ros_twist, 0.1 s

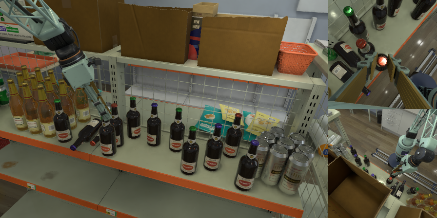R 694 -271 1189, 2 -38 -92, -100 -5 0, 29. Base. Camera -146 -315 1668, 85 -20 -49, -21 -98 4

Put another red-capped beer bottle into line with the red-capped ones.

twist: {linear: {x: 0.010, y: 0.000, z: -0.023}, angular: {x: 0.00, y: 0.00, z: 0.00}}
gripper: {position: 0.000}
cmd_vel: {linear: {x: 0.000, y: 0.000}, angular: {z: 0.00}}
